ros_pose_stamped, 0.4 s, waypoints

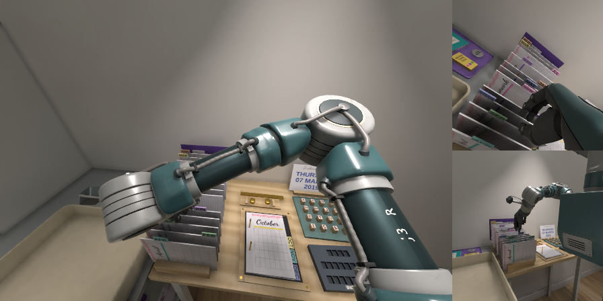R 389 125 217, 5 1 -100, 99 -15 5, 8, tips 15 36 124, 24 58 125, 6 58 126, -10 40 66, -22 39 60. Base. Camera 142 0 581, 84 0 -55, 0 -100 0
pose: {position: {x: 0.3891, y: 0.1253, z: 0.2172}, orientation: {x: 0.759, y: 0.650, z: 0.023, w: 0.014}}
gripper: {position: 0.0077}
thumb: {thumb_x: 0.0149, thumb_y: 0.0356, thumb_z: 0.1245}
index: {index_x: 0.0238, index_y: 0.0584, index_z: 0.1254}
middle: {middle_x: 0.0058, middle_y: 0.0581, middle_z: 0.1256}
ring: {ring_x: -0.0098, ring_y: 0.0404, ring_z: 0.0657}
little: {little_x: -0.0215, little_y: 0.0393, little_z: 0.0595}
base: {forward: 0.0000, left: 0.0000, turn_left: 0.000}

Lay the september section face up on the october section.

pose: {position: {x: 0.3921, y: 0.1638, z: 0.1932}, orientation: {x: 0.744, y: 0.667, z: 0.025, w: 0.026}}
gripper: {position: 0.0080}
thumb: {thumb_x: 0.0150, thumb_y: 0.0353, thumb_z: 0.1245}
middle: {middle_x: 0.0058, middle_y: 0.0583, middle_z: 0.1257}
ring: {ring_x: -0.0096, ring_y: 0.0405, ring_z: 0.0654}
little: {little_x: -0.0213, little_y: 0.0394, little_z: 0.0590}
